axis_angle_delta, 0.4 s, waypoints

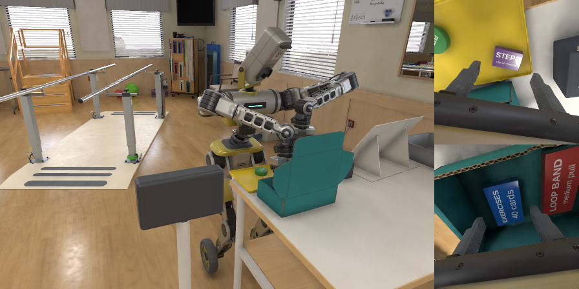R 522 -66 867, 21 2 -98, -7 100 0, 73. L 340 106 909, 5 -3 -100, 43 90 -1, 81. Base. Camera 1340 -657 1399, -88 33 -35, 35 94 1

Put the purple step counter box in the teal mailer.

right position: -6.6 -0.5 5.2; rotation: -0.12 0.38 0.92 6.3
left position: 1.1 -0.4 -3.8; rotation: 0.21 0.12 0.97 0.6
base: 0.0 0.0 0.0
